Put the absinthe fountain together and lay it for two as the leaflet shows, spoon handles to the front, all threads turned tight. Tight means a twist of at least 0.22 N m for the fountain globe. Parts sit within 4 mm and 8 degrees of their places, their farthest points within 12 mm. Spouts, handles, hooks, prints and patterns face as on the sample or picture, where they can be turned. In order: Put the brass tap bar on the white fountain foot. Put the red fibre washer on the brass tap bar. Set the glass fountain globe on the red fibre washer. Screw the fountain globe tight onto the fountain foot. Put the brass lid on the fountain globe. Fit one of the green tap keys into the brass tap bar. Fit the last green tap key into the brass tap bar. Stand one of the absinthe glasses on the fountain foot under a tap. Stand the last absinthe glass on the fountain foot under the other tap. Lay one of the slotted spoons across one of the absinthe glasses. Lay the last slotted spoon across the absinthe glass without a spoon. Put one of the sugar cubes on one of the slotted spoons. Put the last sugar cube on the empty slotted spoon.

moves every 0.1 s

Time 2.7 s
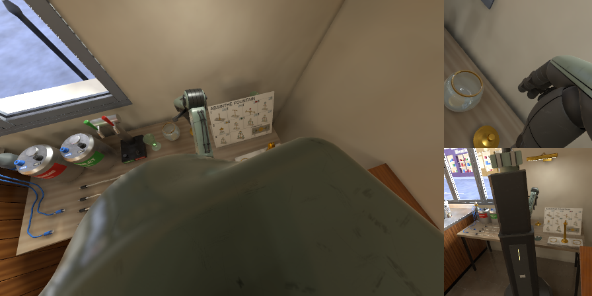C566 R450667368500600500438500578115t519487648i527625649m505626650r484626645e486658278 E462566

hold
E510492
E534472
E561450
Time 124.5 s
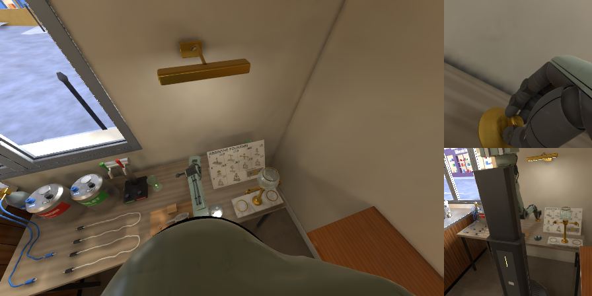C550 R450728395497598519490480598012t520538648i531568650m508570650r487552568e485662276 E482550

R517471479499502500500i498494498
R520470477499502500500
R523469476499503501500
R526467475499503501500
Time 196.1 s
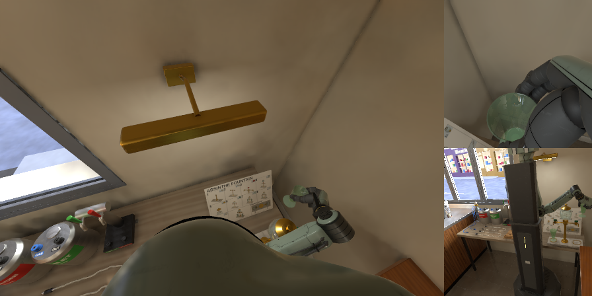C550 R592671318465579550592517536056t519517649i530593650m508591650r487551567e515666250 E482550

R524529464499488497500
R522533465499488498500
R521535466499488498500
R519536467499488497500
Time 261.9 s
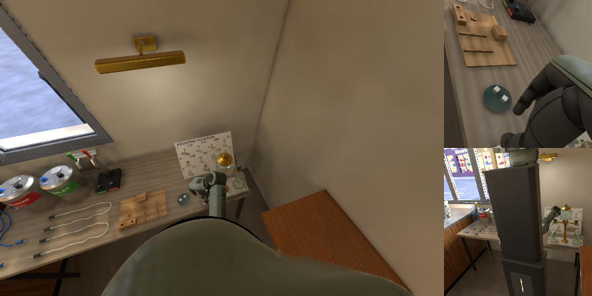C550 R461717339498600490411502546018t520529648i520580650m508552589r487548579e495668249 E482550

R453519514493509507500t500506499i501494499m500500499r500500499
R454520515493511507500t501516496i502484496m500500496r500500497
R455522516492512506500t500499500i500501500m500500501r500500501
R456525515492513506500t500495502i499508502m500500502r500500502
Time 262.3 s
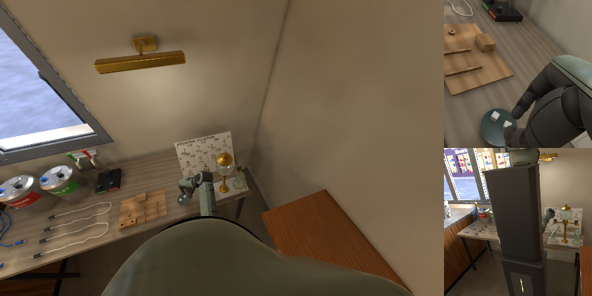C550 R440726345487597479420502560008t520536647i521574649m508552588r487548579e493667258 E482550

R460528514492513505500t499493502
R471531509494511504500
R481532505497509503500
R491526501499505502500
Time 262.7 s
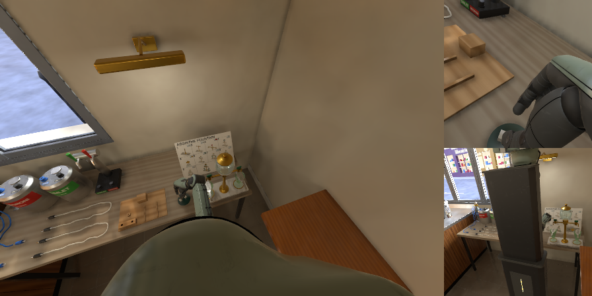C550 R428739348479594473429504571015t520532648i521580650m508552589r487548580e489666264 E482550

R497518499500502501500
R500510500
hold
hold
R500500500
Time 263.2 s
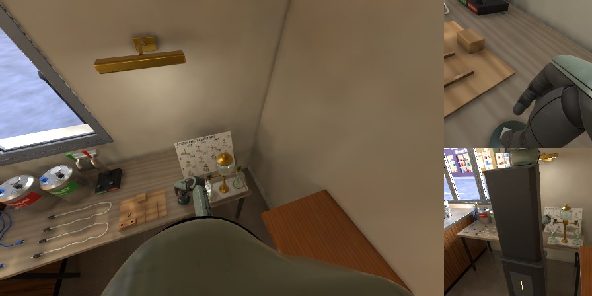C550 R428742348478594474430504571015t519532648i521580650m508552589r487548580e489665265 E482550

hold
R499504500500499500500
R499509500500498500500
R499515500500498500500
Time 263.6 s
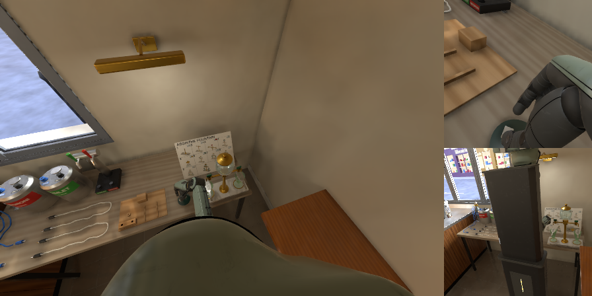C550 R427745348478594473429503570015t519532648i521580650m508552589r487548580e488665267 E482550

R499518500500498500500
R499516499
R499513499
R499511499
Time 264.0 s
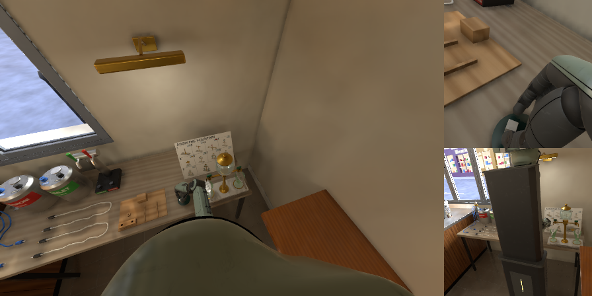C550 R427752347479594473428504569015t519532648i521580650m508552589r487548580e487664270 E482550

R499508499
R500505499
hold
hold
hold
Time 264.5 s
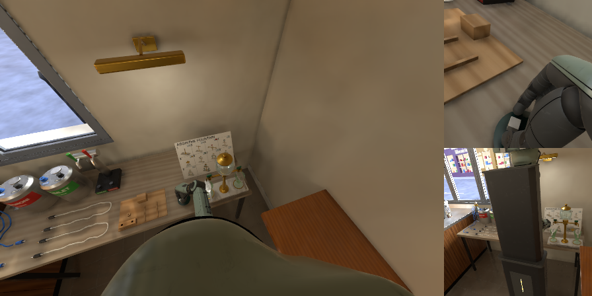C550 R427754347479594473428503569015t519532648i521580650m508552589r487548580e487664271 E482550

Rt500504500i500496500
Rt500505500i500495500
Rt500505500i500495500
Rt500504500i501494500
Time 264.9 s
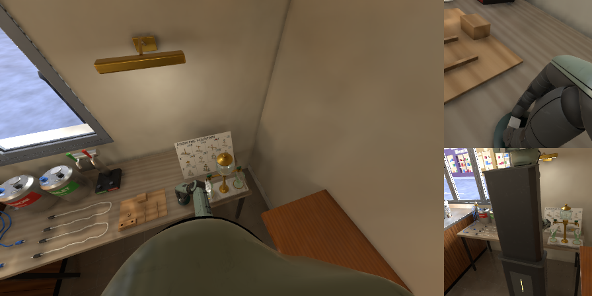C550 R427754347479594473428503569007t520537649i521575650m508552589r487548580e487664271 E482550

Rt500504500i501495500
Rt500504500i501494500
Rt500499500i500498500
Rt500503499i500495498m500500499r500500499
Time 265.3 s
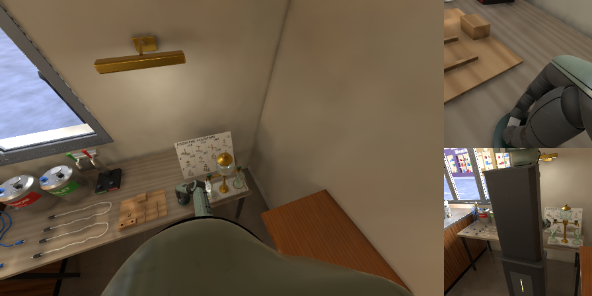C550 R427754347479594473428503569004t520538649i521571651m508552589r487548580e487664271 E482550

R500500500t501506498i501494497m500500496r500500496
Ri501495498
Rt501507498i501494499m500500496r500500496
Rm500500496r500500497
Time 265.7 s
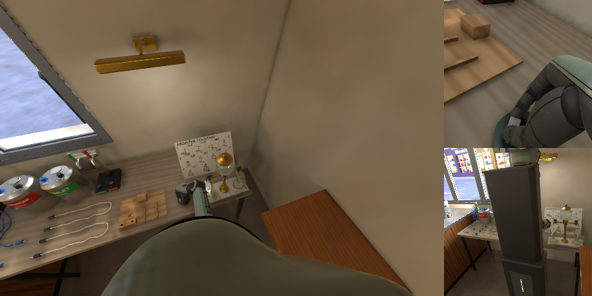C550 R427754347479594473428503569003t520540648i522571650m508553585r487548575e487664271 E482550

Rt500506499m500500496r500500497
Ri501493498m500500496r500500497
hold
R500497500m500501497r500501498
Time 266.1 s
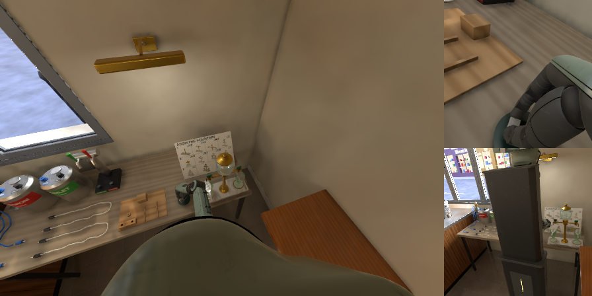C550 R427754347479594473428503569003t519539649i522570650m508553580r487548572e487664271 E482550

R500492500
R500486500
R501480500i501494498m500500499r500501498
R503474501500501499500
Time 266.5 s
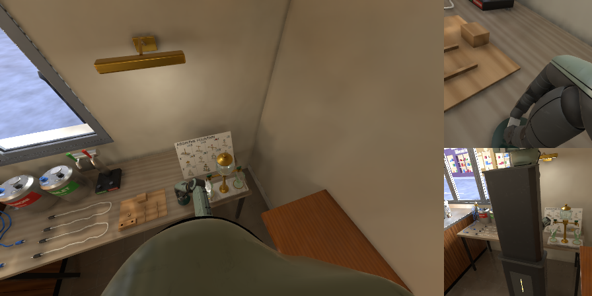C550 R427746347479594473428503569003t519539649i522570650m508554578r487550570e488665268 E482550

R507467503500502498500
R512461505500503497500
R519456509500503495500
R524456512499503494500
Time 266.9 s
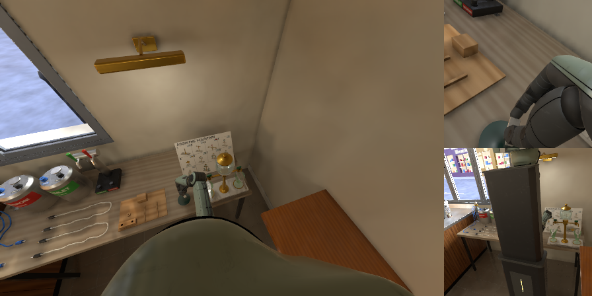C550 R434729350483595475432507573003t519539649i522570650m508554578r487550569e490666263 E482550

R527458516499504493500
R529460520499504493500
R530461523498503493500
R530463525498502493500
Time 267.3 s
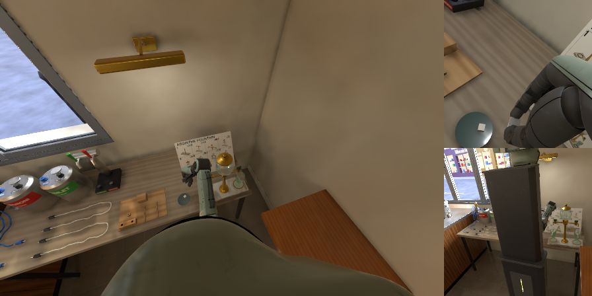C550 R447711359491596474437514576003t519539649i522570650m508554578r487550569e490665268 E482550

R531466528498502493500
R532469530497502494500t502507498r500501500
R533471531496502495500
R534473532497502495500
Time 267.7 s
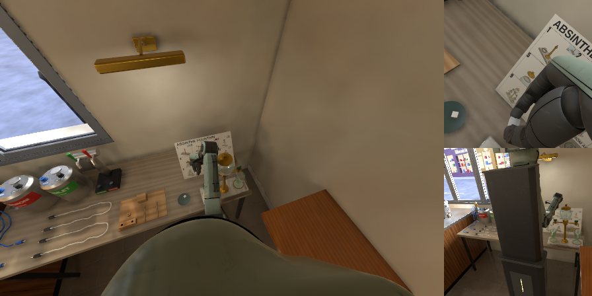C550 R461698372498596471441522578003t520540648i522570650m508554578r487551569e492660283 E482550

R536476533497502495500
R538480533497502495500
R539484533497502496500
R542490530498502497500
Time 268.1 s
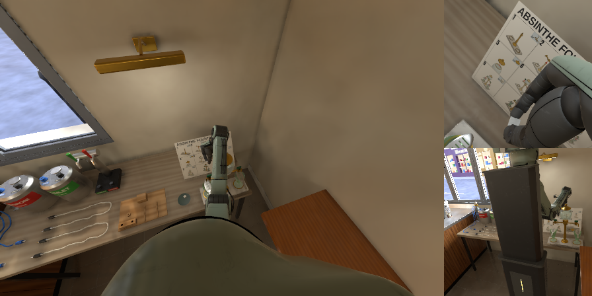C550 R478690386502594466445530578003t520540648i522570650m508554578r487551569e496651299 E482550

R545497527498503498500
R548503521499503498500
R550508515500503499500
R550514509500504501500
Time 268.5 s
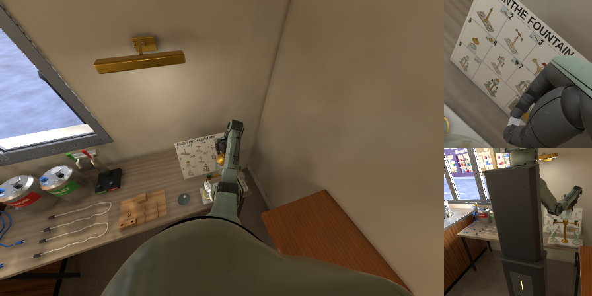C550 R500692394502593464449532580003t520540648i522570650m508554578r487551569e504643309 E482550

R550518504501505502500
R550520498502505503500
R550521493503505504500
R549521488505506506500
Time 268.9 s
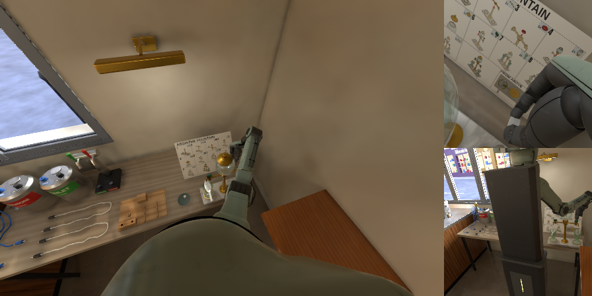C550 R522701393493594466454527585003t520540648i522570650m508554578r487551569e516642308 E482550

R547522483507508508500
R542523477508509510500
R535524471509509511500
R517522468508508510500
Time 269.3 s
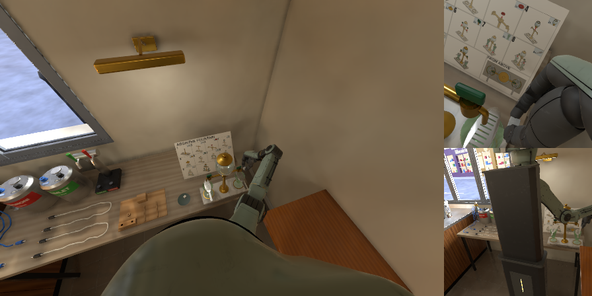C550 R538711383474595480463509592003t520540648i522570650m508554578r487551569e525648296 E482550

R495517470506507507500
R482512478503504504500
R481507486
R487503494500501500500
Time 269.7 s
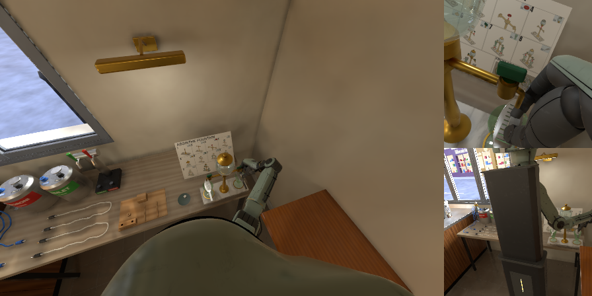C550 R532716375468594486467503595003t520540648i522570650m508554578r487551569e521656283 E482550

R495502498
hold
hold
hold
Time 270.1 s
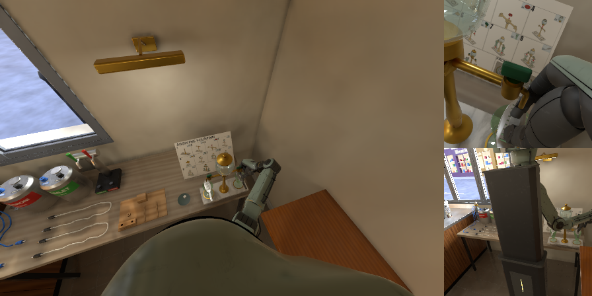C550 R531716375468594486468503595003t520540648i522570650m508554578r487551569e519657282 E482550

R498501505499499500500
R497503509
R497506508500499500500
R499507504
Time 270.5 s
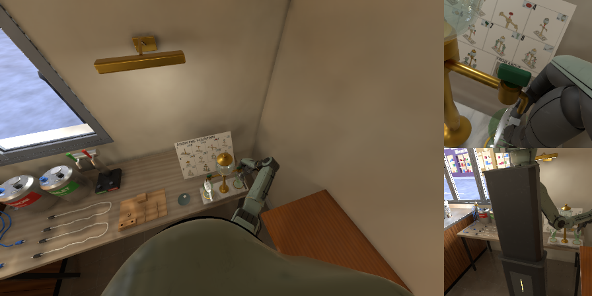C550 R530718377468594485467504594003t520540648i522570650m508554578r487551569e520656284 E482550

R500504501
hold
R499500499
hold
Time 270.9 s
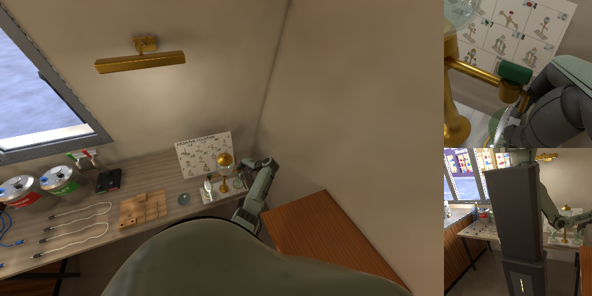C550 R530719377469594485467504594003t520540648i522570650m508554578r487551569e520656285 E482550

Rt500504499i500495499
Rt500501500i500498500
Rt500499500i501500500
Ri500500499
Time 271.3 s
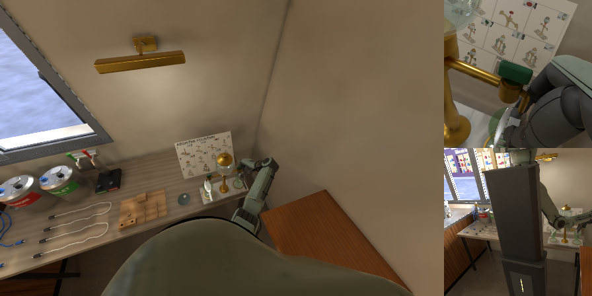C550 R530719377469594485467504594005t520538649i522571651m508554578r487551569e520656285 E482550

R500500500t500499500i500501500
hold
Rt501497500i500503500
Rt500496500i499506499m500500502r500499503
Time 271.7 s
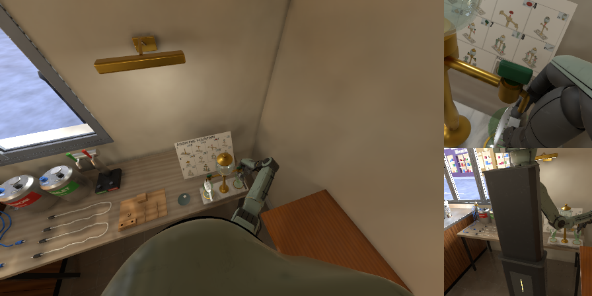C550 R530719377469594485467504594008t520536649i522573650m508554578r487551569e520656285 E482550

Rm500501505r500499506
Ri499503500m500501505r500499507
Rt499500500m500499507r500499506
Rm500498505r500499504
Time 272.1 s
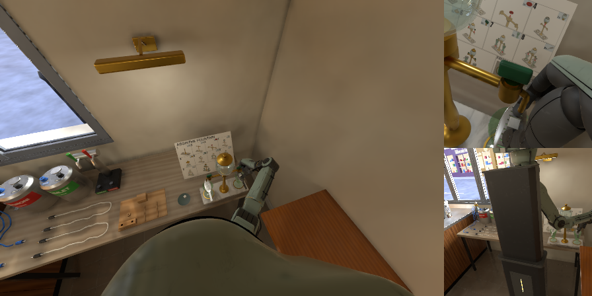C550 R530719377469594485467504594012t519534649i521578650m508553585r487549577e520656285 E482550

Rm500499505r500499503
hold
Rm500500502
R500500499
R501500496
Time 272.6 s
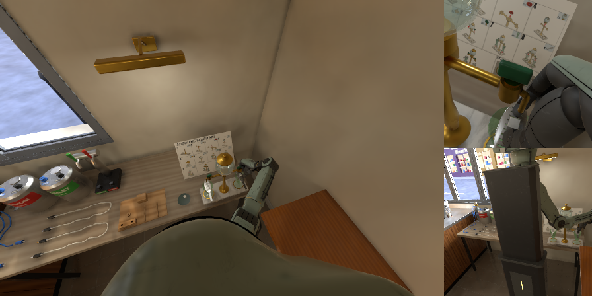C550 R530719377469594485467504594012t519534649i521578650m508552589r487548580e520656285 E482550

R501500493
R501500492
R501500491
R501500491
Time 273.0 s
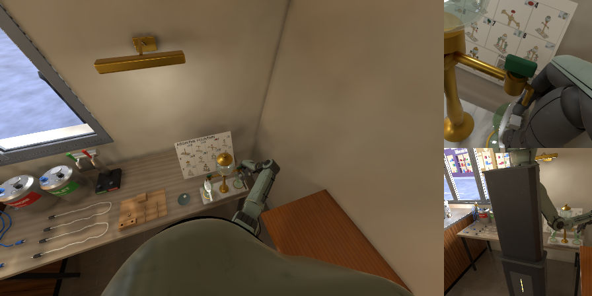C550 R531719374469594485467504594012t519534649i521578650m508552589r487548580e519657282 E482550

R501500492
hold
R500500498
hold
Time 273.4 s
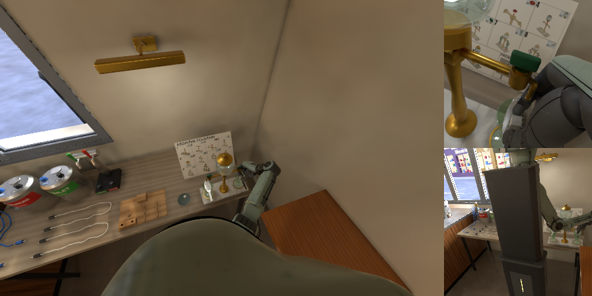C550 R531719372469594485467504594012t519534649i521578650m508552589r487548580e518658280 E482550

hold
Rt500502500i500498500
Rt500505500i500494500
Rt500505500
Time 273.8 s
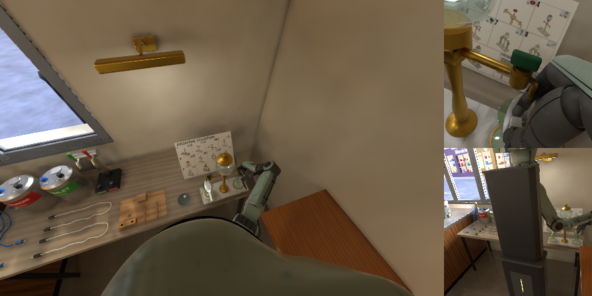C550 R531719372469594485467504594007t519537649i521574650m508552589r487548580e518658280 E482550

Rt500505500i501494500
Rt500505500i501494500
Rt500502499i500497499
Rt501505498i501494498m500500498r500500498
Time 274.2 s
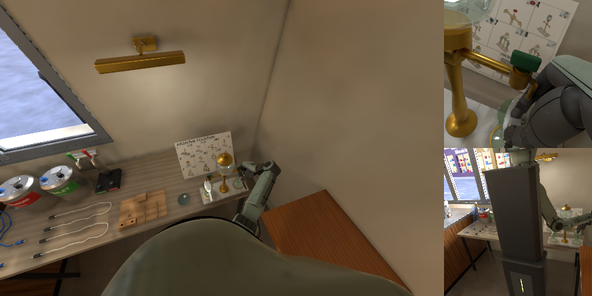C550 R531719372469594485467504594004t519539649i521571651m508552589r487548579e518658280 E482550

Rt501506498m500500496r500500496
Rt501508498i501493498
Rm500500496r500500496
Rm500500496r500500497
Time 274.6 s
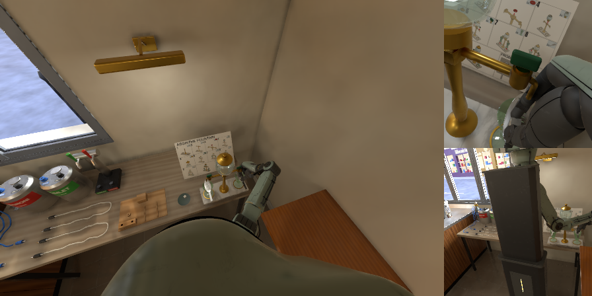C550 R531719372469594485467504594003t520540649i521571650m508552584r487549574e518658280 E482550

Rm500500496r500500497
Rm500500496r500501497
R500500501
R500499502m500501497r500501498
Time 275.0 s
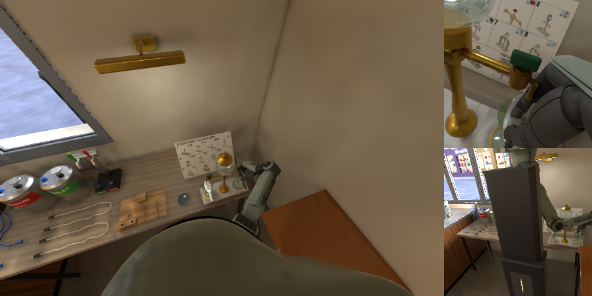C550 R531719372469594485467504594003t520540649i521571650m508553580r487549571e519658280 E482550

R499498504
R499498505r500501498
R499498506
R499499506
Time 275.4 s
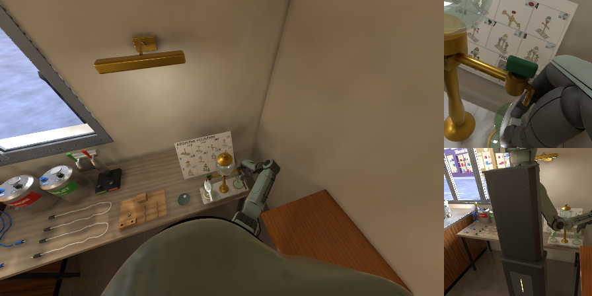C550 R530718374469594485467504594003t520540649i521571650m508554578r487551569e519657282 E482550

R499500505
R499500505
R499500505
R499501505
